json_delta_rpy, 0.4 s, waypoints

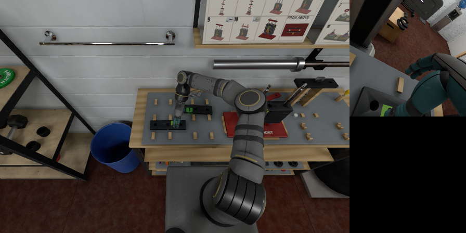R 432 135 101, 0 0 -100, -93 36 0, 68, tips 13 -1 104, 18 80 106, 4 80 105. Base. Head 0 57. Camera 11 158 787, 54 0 -84, 0 -100 0

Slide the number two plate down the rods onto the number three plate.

{"arm": {"position": {"x": 25.2, "y": 73.8, "z": -23.4}, "rotation": {"roll": -0.2, "pitch": -0.2, "yaw": 21.0}, "thumb": {"thumb_x": -0.1, "thumb_y": 0.0, "thumb_z": 0.0}, "index": {"index_x": 0.0, "index_y": 0.3, "index_z": -0.2}, "middle": {"middle_x": 0.0, "middle_y": -0.2, "middle_z": 0.0}}, "base": {"forward": 0.0, "left": 0.1, "turn_left": 0.0}}
